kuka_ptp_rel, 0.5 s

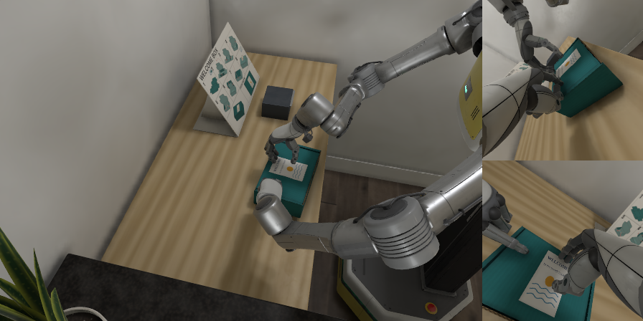R joints 47 8 -57 92 19 -96 80, 608 80 887, -17 9 -98, 97 -13 -18, 47, tips 13 19 134, 24 82 135, 6 82 135, -12 83 131. L joints 65 60 -109 81 7 32 37, 637 233 849, 25 -24 -94, 3 97 -24, 0, tips 27 -85 102, 31 -119 131, 5 -44 70, -11 -41 64. Torso joints 785. Base. Camera 566 902 1806, 15 -64 -75, -97 -22 0

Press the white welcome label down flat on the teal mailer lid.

R: PTP_REL {A1 0.16, A2 2.65, A3 -6.42, A4 4.76, A5 1.71, A6 -0.16, A7 7.05}
R: SET_middle({middle_x 0.0, middle_y 1.1, middle_z 0.1})
L: PTP_REL {A1 -0.25, A2 -0.51, A3 -0.05, A4 -0.89, A5 0.23, A6 0.40, A7 -0.20}
L: SET_index({index_x -0.1, index_y 1.3, index_z 0.7})
